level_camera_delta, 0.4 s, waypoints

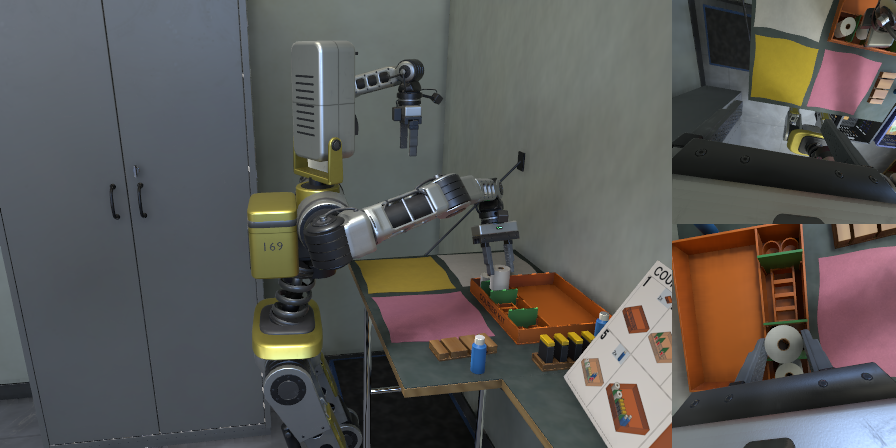R 421 571 1349, 11 92 -38, -96 0 -27, 47. L 198 286 1556, 0 100 0, 9 0 -100, 110. Base. Camera 674, 0 31 95, 100 1 0

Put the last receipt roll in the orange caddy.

R500503500500499500495 L500500500 B500500500
